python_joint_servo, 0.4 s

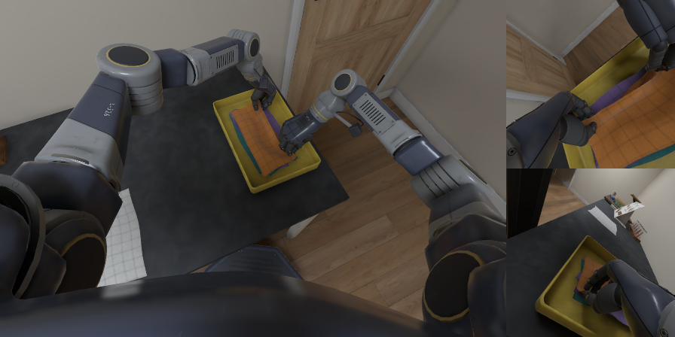R joints 28 54 -74 59 93 -86 -96, 468 -81 34, -4 7 -100, -49 87 8, 0, tips 16 44 122, 21 59 126, 4 55 124, -13 52 122, -27 54 110. L joints 2 77 -104 30 105 -57 -36, 620 46 39, -17 30 -94, -46 82 34, 0, tips 16 -45 121, 21 -60 125, 4 -60 125, -13 -56 122, -28 -58 109. Torso joints 613. Base. Head 6 64. Camera 96 6 653, 43 4 -90, 10 -99 0
right.servo_j([0.489, 0.951, -1.295, 1.027, 1.630, -1.504, -1.670])
right.gripper.move(0.000)
right.move_thumb(0.016, 0.044, 0.122)
right.move_index(0.021, 0.059, 0.126)
right.move_middle(0.004, 0.055, 0.124)
right.move_ring(-0.013, 0.052, 0.122)
right.move_little(-0.027, 0.054, 0.110)
left.servo_j([0.033, 1.341, -1.809, 0.523, 1.841, -1.003, -0.630])
left.gripper.move(0.000)
left.move_thumb(0.016, -0.045, 0.121)
left.move_index(0.021, -0.060, 0.125)
left.move_middle(0.004, -0.060, 0.125)
left.move_ring(-0.013, -0.056, 0.122)
left.move_little(-0.028, -0.058, 0.109)
torso.move(0.613)
base.move(0.000, 0.000, 0.000)
head.move(0.101, 1.120)

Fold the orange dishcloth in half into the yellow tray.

right.servo_j([0.487, 0.951, -1.295, 1.027, 1.630, -1.504, -1.667])
right.move_thumb(0.018, 0.056, 0.117)
right.move_index(0.020, 0.047, 0.121)
right.move_middle(0.005, 0.053, 0.123)
left.servo_j([0.039, 1.341, -1.809, 0.529, 1.839, -1.002, -0.629])
left.move_thumb(0.017, -0.053, 0.118)
left.move_index(0.021, -0.051, 0.122)
left.move_middle(0.004, -0.056, 0.123)
left.move_ring(-0.013, -0.055, 0.122)
head.move(0.101, 1.119)
